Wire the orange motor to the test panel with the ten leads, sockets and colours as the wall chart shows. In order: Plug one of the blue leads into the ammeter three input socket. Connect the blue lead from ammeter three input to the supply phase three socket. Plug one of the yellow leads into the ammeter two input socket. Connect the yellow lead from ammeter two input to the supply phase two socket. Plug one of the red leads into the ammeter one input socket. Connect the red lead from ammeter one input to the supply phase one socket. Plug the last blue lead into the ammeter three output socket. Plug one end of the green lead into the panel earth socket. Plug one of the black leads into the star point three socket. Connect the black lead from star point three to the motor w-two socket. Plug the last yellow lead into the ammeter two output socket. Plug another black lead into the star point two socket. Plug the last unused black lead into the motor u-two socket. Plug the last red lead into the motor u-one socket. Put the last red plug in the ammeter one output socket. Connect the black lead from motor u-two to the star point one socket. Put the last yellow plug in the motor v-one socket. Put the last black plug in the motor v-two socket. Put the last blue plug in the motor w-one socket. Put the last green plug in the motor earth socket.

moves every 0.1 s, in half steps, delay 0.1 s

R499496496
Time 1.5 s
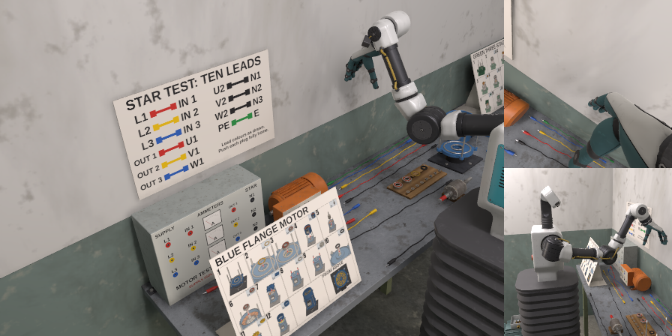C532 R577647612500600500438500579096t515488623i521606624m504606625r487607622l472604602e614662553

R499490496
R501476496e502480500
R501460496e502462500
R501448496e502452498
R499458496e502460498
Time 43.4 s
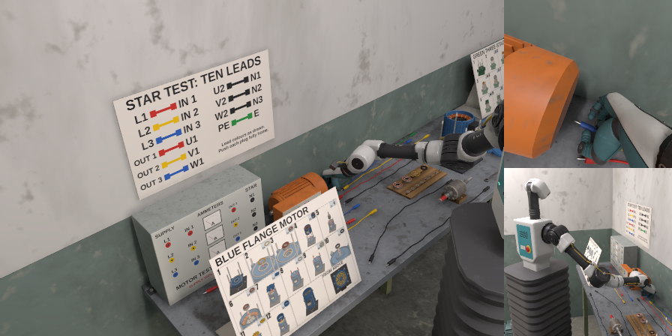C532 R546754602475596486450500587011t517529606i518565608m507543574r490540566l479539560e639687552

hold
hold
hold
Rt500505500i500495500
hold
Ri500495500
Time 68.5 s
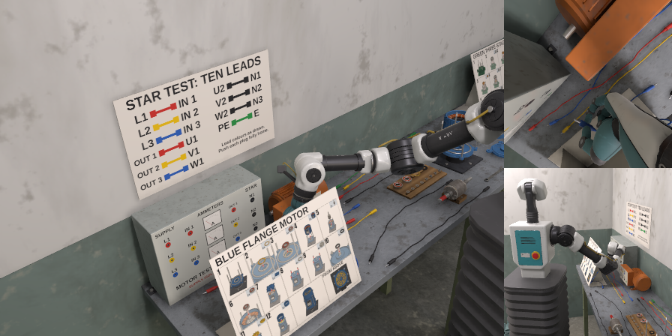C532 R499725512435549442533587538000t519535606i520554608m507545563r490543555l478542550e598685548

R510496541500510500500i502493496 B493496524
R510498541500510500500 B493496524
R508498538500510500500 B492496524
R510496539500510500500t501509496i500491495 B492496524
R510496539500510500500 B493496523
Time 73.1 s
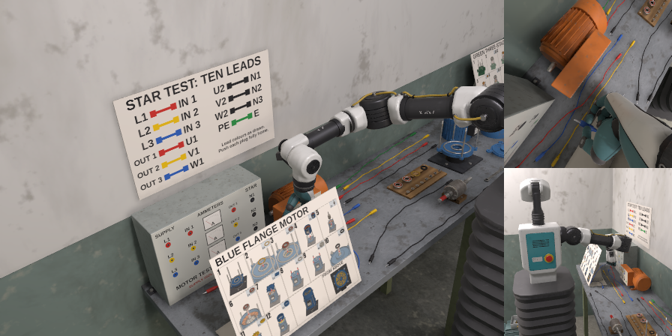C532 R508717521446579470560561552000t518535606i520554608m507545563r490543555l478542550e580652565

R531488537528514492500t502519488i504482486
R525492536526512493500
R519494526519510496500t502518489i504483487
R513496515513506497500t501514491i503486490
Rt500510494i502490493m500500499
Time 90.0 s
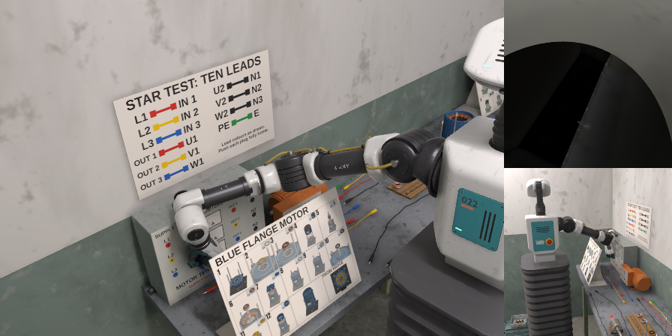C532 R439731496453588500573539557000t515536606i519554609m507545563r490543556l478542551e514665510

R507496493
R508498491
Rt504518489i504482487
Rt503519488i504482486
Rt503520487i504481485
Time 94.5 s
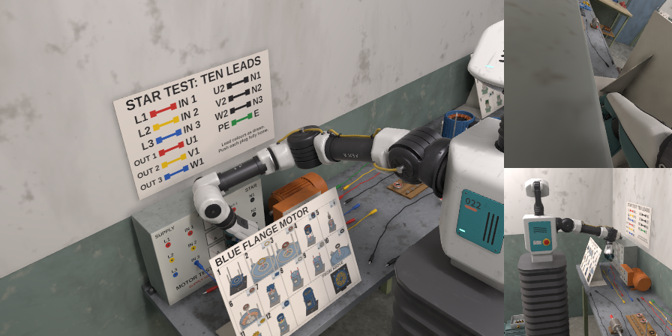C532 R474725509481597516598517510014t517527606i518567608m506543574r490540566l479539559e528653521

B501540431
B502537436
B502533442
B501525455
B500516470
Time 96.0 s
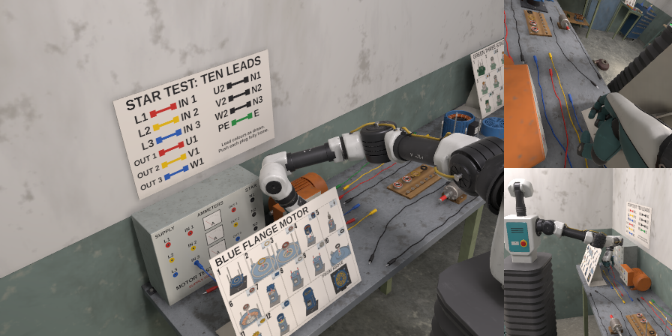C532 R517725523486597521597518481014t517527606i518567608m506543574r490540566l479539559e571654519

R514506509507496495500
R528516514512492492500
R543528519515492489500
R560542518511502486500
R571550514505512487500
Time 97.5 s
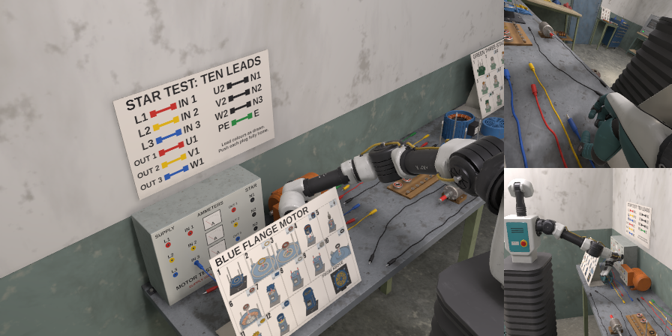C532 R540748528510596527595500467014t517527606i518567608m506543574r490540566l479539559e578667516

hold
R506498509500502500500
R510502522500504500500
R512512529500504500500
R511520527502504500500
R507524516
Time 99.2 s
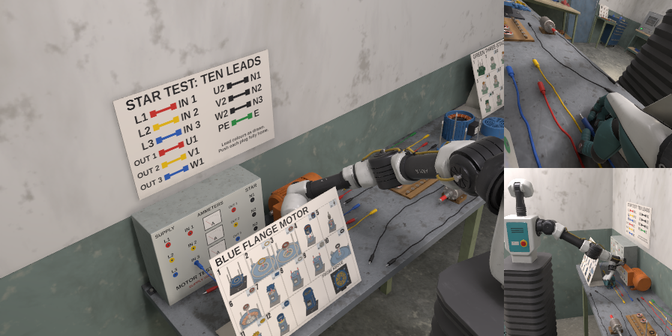C532 R542755534510595528594500465007t518531606i518563608m506543574r490540566l479539559e577671513

Rt499500500i500498499
Rt500505498i501493497m500500498r500500498l500501499
Rt500504501i501495500m500500501r499500500l500501500
Rm500500501
R502498498t500503499i500498499m500500501r500500501
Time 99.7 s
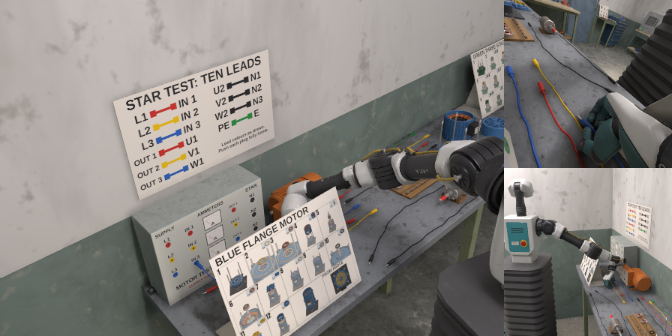C532 R542755534510595528593500465002t518534605i519557607m506543573r490540565l479539559e577672513

Rt501511495i502490494m500500498r500500498l500500498
Rt502518489i504483488m500500497r500500497
Rt502519489i504482488m500500497r500500497l501500497
Rm500500497r500500497l501501498
Rt502519489m500500497r500500497l501501498
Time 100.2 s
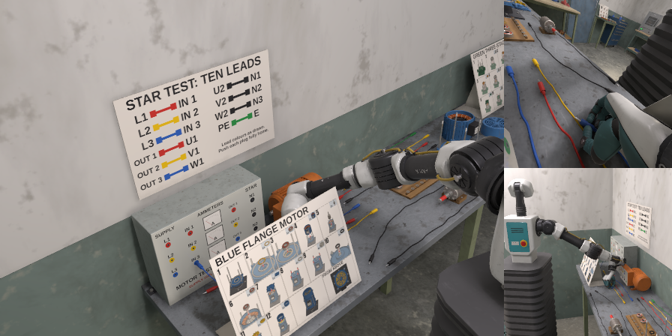C532 R542755534510595528593500465000t518536605i519556607m506543571r490540563l479540557e577672513

Ri504482488m500500497l500500498
Rm500500497r500500497l500500498
hold
Rt502520488i504481487m500500497r500501497l500501498
R500494498
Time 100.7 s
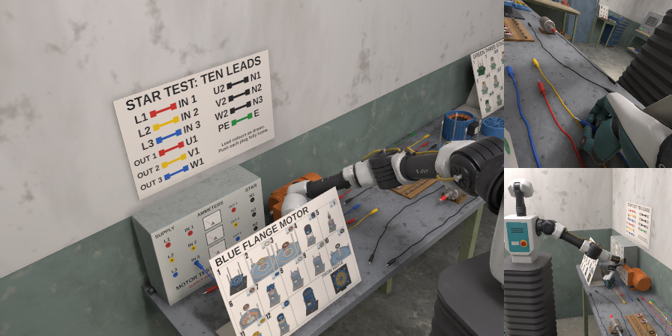C532 R542755534510595528593500464000t518536605i519556608m506543567r490540559l479540554e577671513

R500488498
R500476498m500501498r500501498l500501498
R498464498
R491454494501494504500
R478450489501488506500t503520487m500501499r500502499
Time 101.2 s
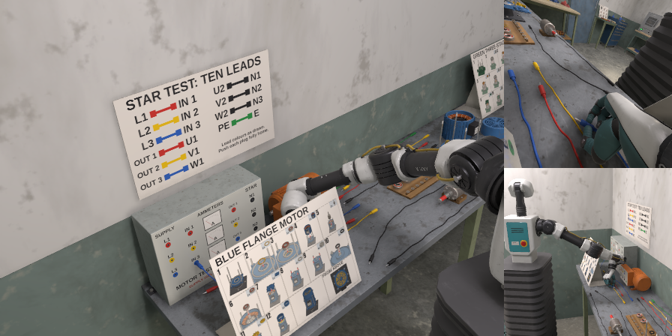C532 R542751534510595528593500465000t517537606i519556608m506544564r490541556l478542551e578668515

R463446482500480510500
R448446475501474515500
R436442473501468516500
R426438471499468516500
R421436469497468516500
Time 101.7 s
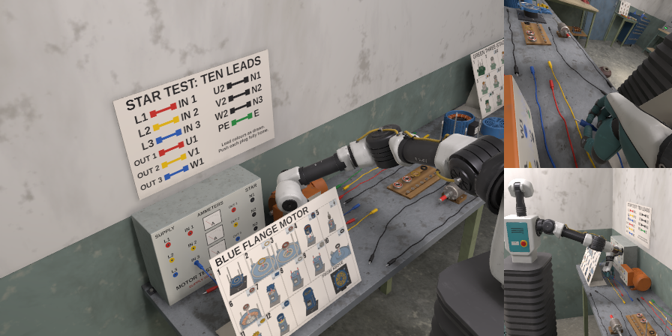C532 R530738530495596529598511483000t517537606i519556608m506545563r490543555l478542551e576657519

R417434467496470518500
R419438469498472520500
R422442470499472522500
R435454477502476521500
R456468487503482515500
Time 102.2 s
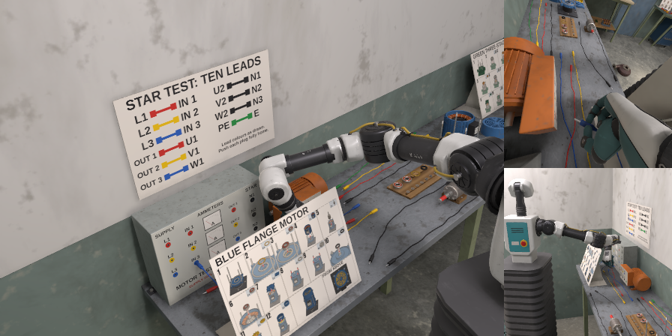C532 R509723522472593523596527509000t517537606i519556608m506545563r490543555l478542551e571653518

R476482495502490509500
R492490498
hold
hold
hold
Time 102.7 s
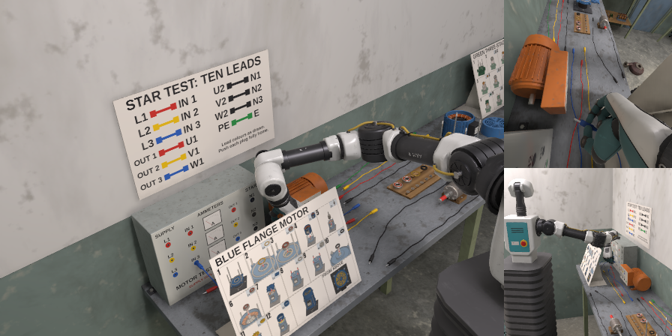C532 R502718521463591521593533518000t517537606i519556608m506545563r490543555l478542551e569653518

R500498498 B500498504
B502494514
B504488529
B505481543
B507476556
B509472565
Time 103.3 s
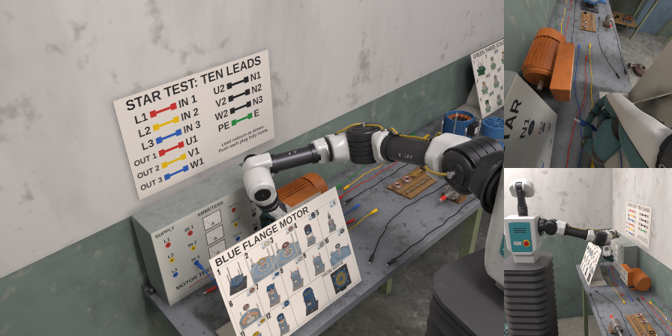C532 R490718515461590518591534525000t517537606i519556608m506545563r490543555l478542551e557653518

B509470570
R501494494502498500500 B510469572
R503494495 B510470570
B509473563
B507477555
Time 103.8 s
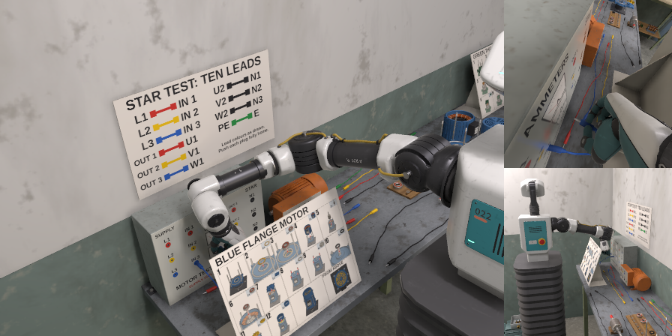C532 R455718492458590508581533548000t517537606i519556608m506545563r490543555l478542551e520653511

B505483543
B503488529
B502494513
hold
hold
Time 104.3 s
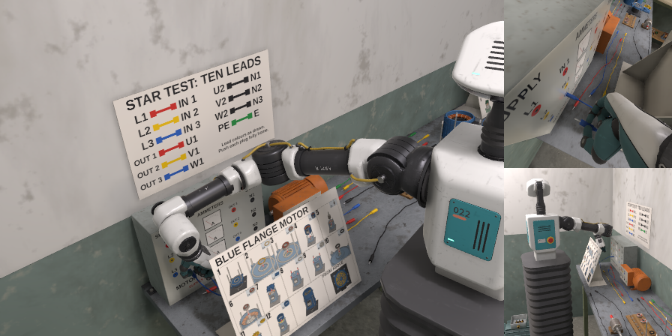C532 R439718474458590503574533559000t517537606i519556608m506545563r490543555l478542551e501653502

hold
hold
hold
hold
hold
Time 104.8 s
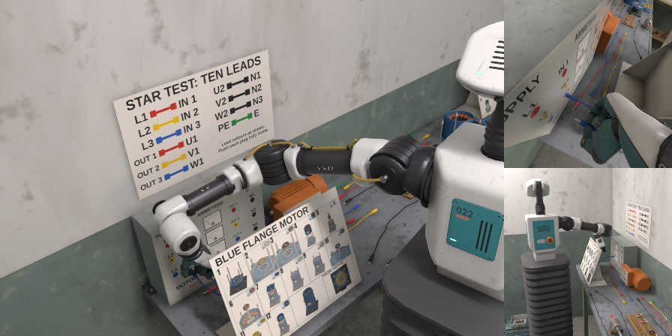C532 R439718474457590502574533559000t517537606i519556608m506545563r490543555l478542551e501653502

hold
R488504510500500502500
R471512523499498504500
R467520524499498506500
R474524517
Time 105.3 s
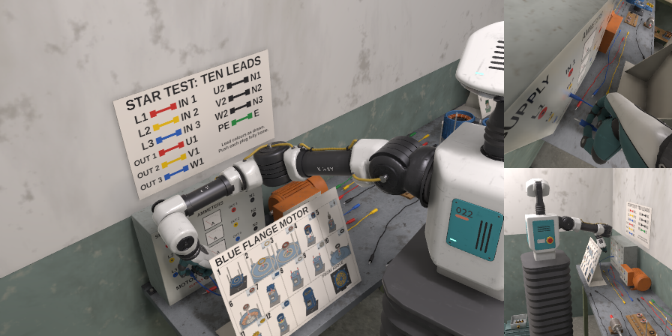C532 R436720477456590502573534559000t517537606i519556608m506545563r490543555l478542551e501654502

R480528508499500504500
R485526505499500504500
R489524502499500506500
R494522501
R496518499
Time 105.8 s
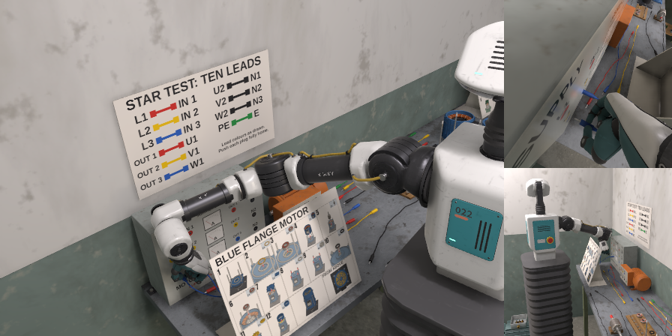C532 R430727479453588500572538559000t517537606i519556608m506545563r490543555l478542551e501660499

R496512497500498502500
R498508498
R502504498500500502500
hold
R502496498
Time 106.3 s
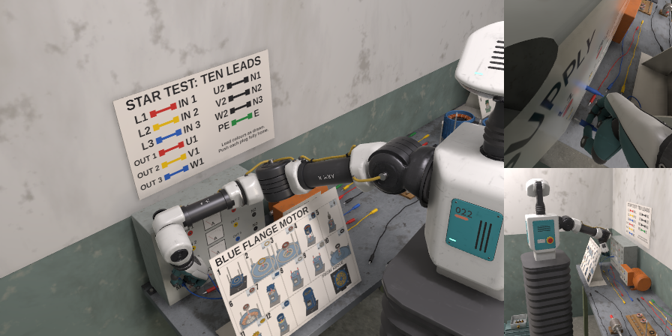C532 R429731479452588500571539559000t517537606i519556608m506545563r490543555l478542551e502663498

hold
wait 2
R500498500
R499498504
R497498505
R497496505
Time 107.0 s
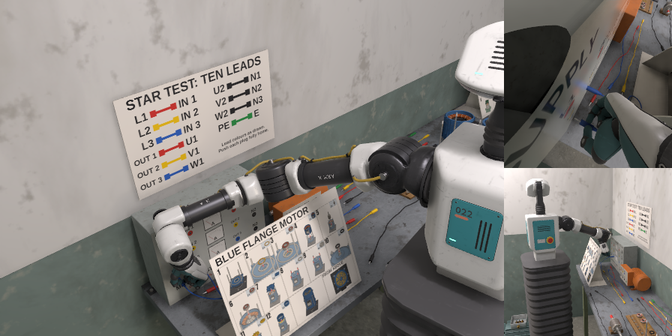C532 R428732480452588500571539559000t517537606i519556608m506545563r490543555l478542551e501663498

R497496505
R497496505
R497496505
R496496507500500500500
R497496505
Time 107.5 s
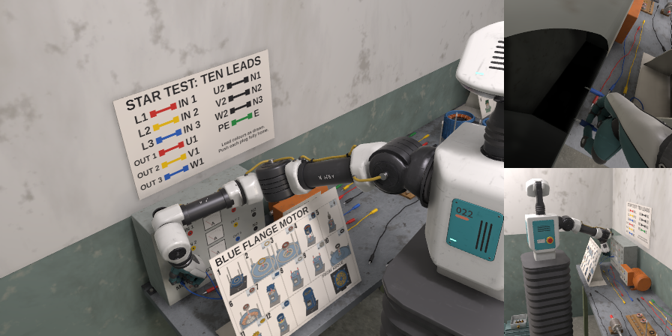C532 R427731481452588500571539559000t517537606i519556608m506545563r490543555l478542551e501663497

R497496504
R497496504
hold
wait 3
R494496507
R492494511
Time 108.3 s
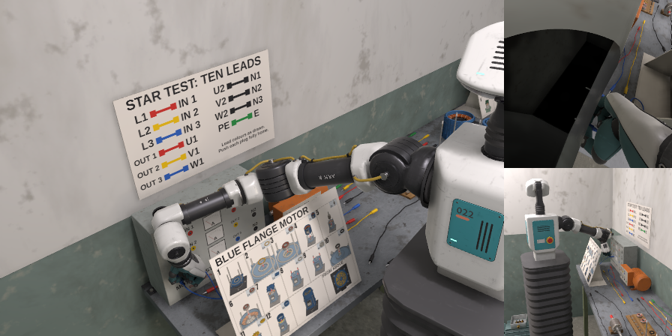C532 R427731482452588500571539559000t517537606i519556608m506545563r490543555l478542551e501663497

R491494513
R486494518500502500500
R484494519
R484494519500502500500
R487496514
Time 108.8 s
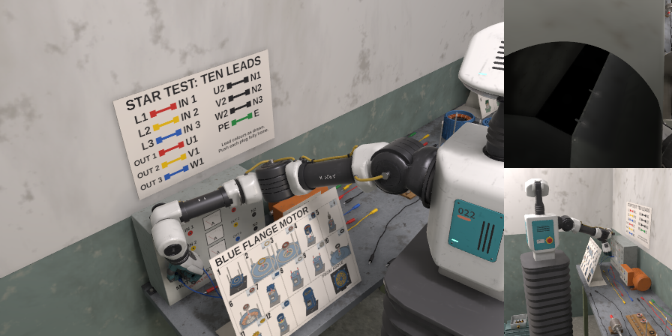C532 R425731484453588499572539558000t515537606i519556608m506545563r490543555l478542551e500663497

R487496514502502500500
R489496514
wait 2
R490496510
R490498508
hold
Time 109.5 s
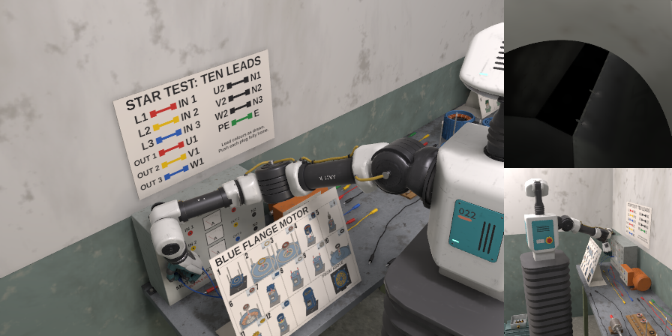C532 R425731484453588500573539556000t513537606i519556608m506545563r490543555l478542551e500663496

R491498513
R491498514
R491496514
R489494516
hold
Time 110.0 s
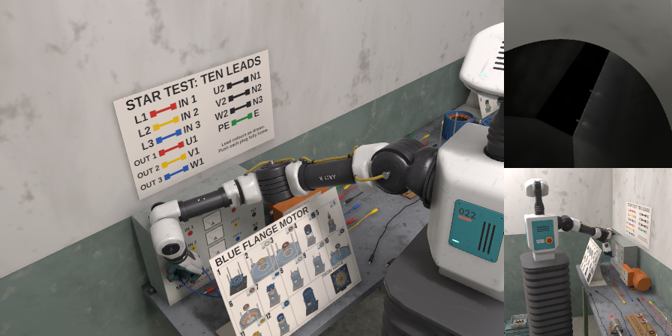C532 R425731484453588500573539556000t513537606i519556608m506545563r490543555l478542551e500663496

R487494514
R487496514
hold
R489496514
hold
hold
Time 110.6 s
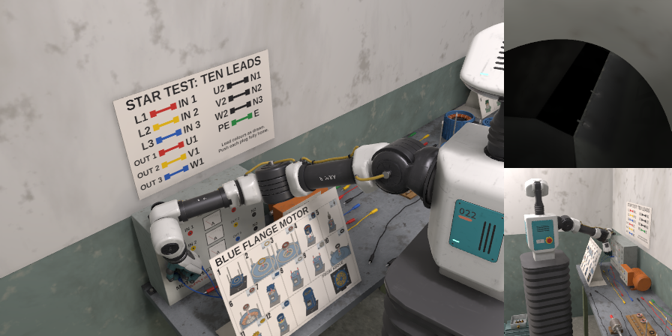C532 R425731485453588500573539556000t513537605i519556608m506545563r490543555l478542551e500663495

R499496504
R507496493
R507498493500500500500
hold
R505496495
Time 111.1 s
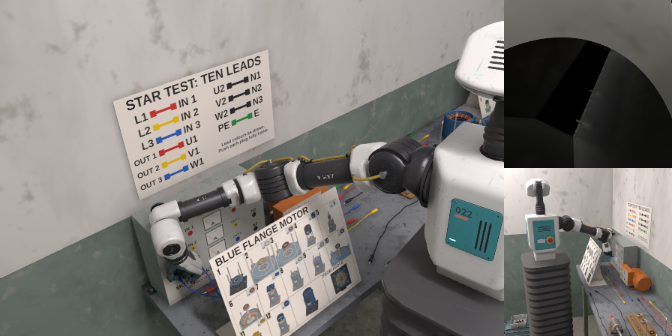C532 R425731485452588500573539556000t514537606i519556608m506545563r490543555l478542551e500663497

hold
hold
hold
R502496498t503511495i502489494
R502496500t499500500i500499500
R506490499t500498500i499502500
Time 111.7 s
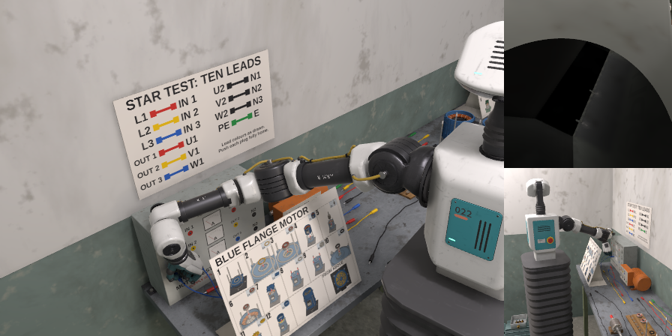C532 R425731484453588500573539556000t515537606i520556609m506545563r490543555l478542551e500663497

R511482496t499495500i496504499
R523476488t501491500i498510499m500499503r500499502l500499501
R528466481t502492501m500499507r500498506l501497503
R528452471t502496500i499505499m500498507r500499504l500499504
R524440464t502500500m500499507r500497504l500499503
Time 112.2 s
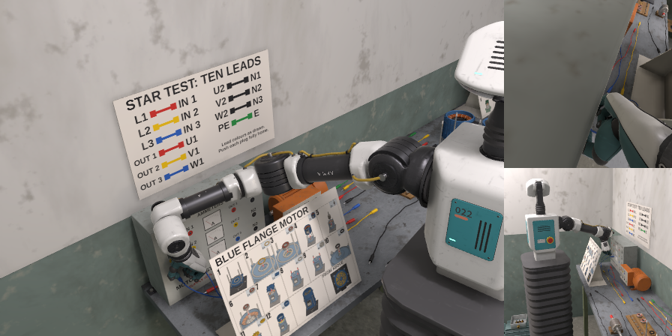C532 R429727482452588500573539557010t515529606i518564608m506544566r490542558l478541552e501658500

R519450465m500500505r500499505l501499506
R514468472
R508480479
R506484489m500500501r500500502
hold
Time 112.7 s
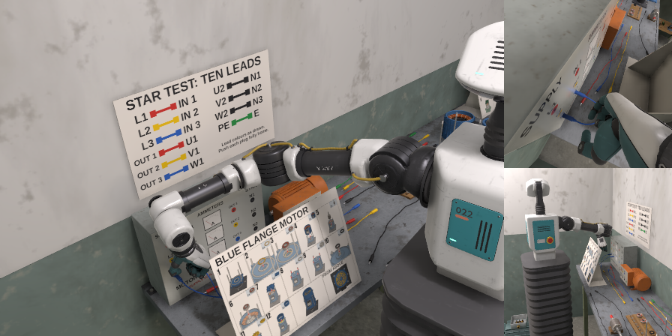C532 R433717475452588500573539557011t517529606i518566608m506543573r490540565l479539559e500653502

R503494496
hold
hold
hold
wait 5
R501490494496506501500t500499500
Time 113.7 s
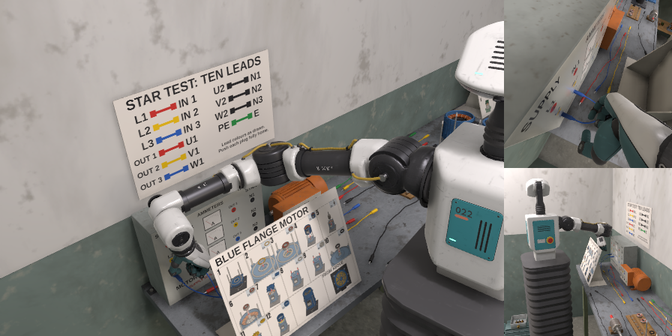C532 R433716474453588500573539557010t517529606i518566608m506543574r490540566l479539559e500653501

R499482485492514500500
R497472477487524502500
R496468471485532503500
R494464468483534505500
R495462466483534505500
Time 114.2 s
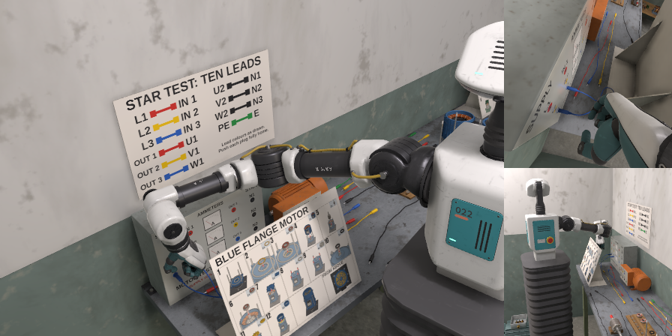C532 R432711469451587501581545538011t517528606i518566608m506543574r490540566l479539559e499654500

R495462466483534503500
R495462466481534502500
R495462466481534502500
R495460466483536503500
R495460464483536503500
